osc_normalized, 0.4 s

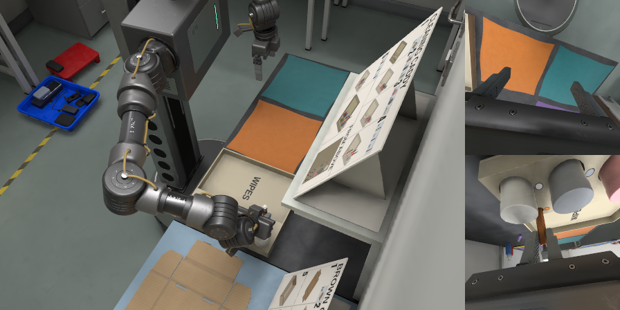R 478 -422 90, 7 70 -71, -100 10 0, 15. L 315 40 214, 0 0 -100, 0 100 0, 110. Base. Camera 735 -1026 1253, -29 53 -80, 92 39 -8

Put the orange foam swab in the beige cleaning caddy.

[-0.003, -0.003, -0.074, 0.000, 0.000, 0.000, 0.82, 0.000, 0.000, 0.000, 0.000, 0.000, 0.000, -1.00, 0.000, 0.000, 0.000]
